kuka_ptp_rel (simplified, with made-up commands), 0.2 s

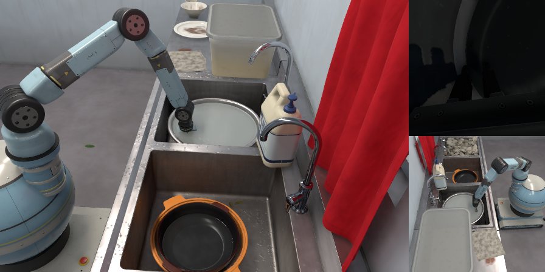R joints -42 61 -15 102 41 18 71, 719 323 28, 6 2 -100, 96 26 7, 23. Camera 836 -933 1107, -2 78 -62, 100 5 3

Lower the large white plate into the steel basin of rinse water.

GRIP(16.7)
